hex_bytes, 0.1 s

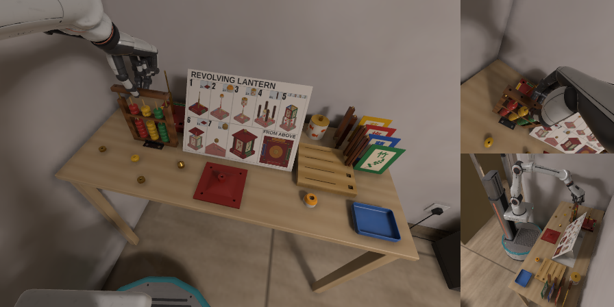R -280 378 600, 1 100 0, 22 0 97, 19, tips 21 45 176, 34 85 178, 9 86 178, -14 58 82, -31 59 74. Camera 622, 2 75 66, 100 -3 0

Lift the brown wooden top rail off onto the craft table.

7FF7F47B1800800800F91800800800800800800800800800800800800800800800
